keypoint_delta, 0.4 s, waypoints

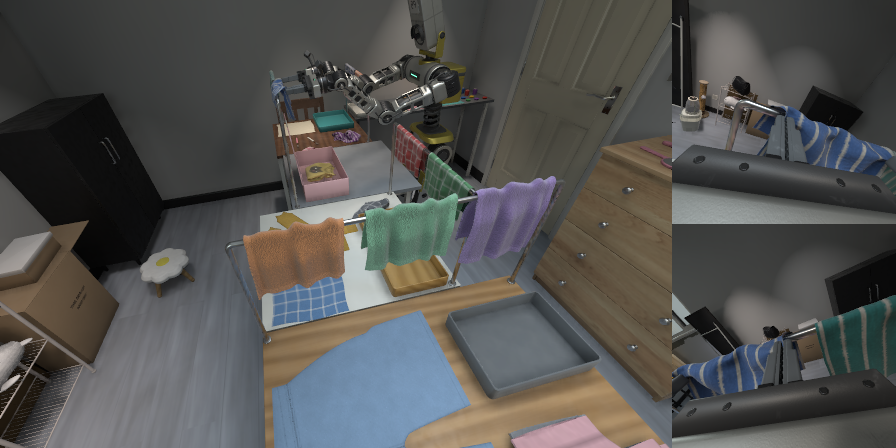R -253 291 1399, -94 6 -33, -32 19 93, 2. L -206 290 1201, -98 7 -18, -19 -17 97, 2. Base. Camera 1583, -4 64 77, 100 6 0

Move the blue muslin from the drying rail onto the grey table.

R560450504494538527498529538 L554451512503534501505526491 B500500500
